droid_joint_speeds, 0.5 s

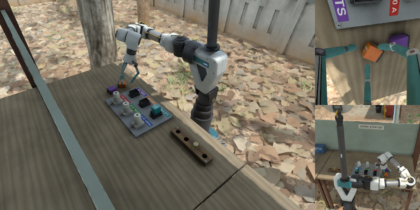R joints 91 85 -63 131 -94 102 -101, 415 -357 49, 21 -15 -97, 79 -56 26, 60, tips 0 -36 199, 32 18 199, -32 18 199. Torso joints 207. Base. Camera 897 639 775, -45 -60 -65, -80 60 1

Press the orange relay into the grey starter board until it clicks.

[-0.08, 0.02, -0.05, -0.01, -0.08, -0.10, -0.01, 0.66, 0.000, 0.000, 0.000, 0.000, 0.000, 0.000, 0.000, 0.000, 0.000, 0.000, 0.000, 0.000, 0.000]
